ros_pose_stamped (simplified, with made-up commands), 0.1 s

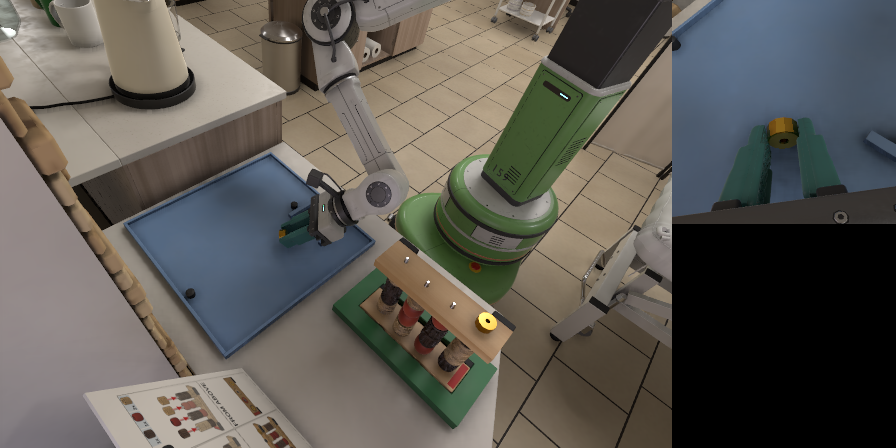R 810 69 754, 67 -36 -65, -47 -88 0, 25. Base. Camera 1004 497 1366, -38 -52 -77, -88 47 11
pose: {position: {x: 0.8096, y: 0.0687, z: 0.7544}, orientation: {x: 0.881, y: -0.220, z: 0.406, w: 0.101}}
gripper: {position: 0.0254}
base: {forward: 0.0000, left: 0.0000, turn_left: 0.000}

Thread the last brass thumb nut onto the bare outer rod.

pose: {position: {x: 0.8106, y: 0.0680, z: 0.7450}, orientation: {x: 0.879, y: -0.220, z: 0.411, w: 0.102}}
gripper: {position: 0.0121}
base: {forward: 0.0002, left: 0.0001, turn_left: 0.000}
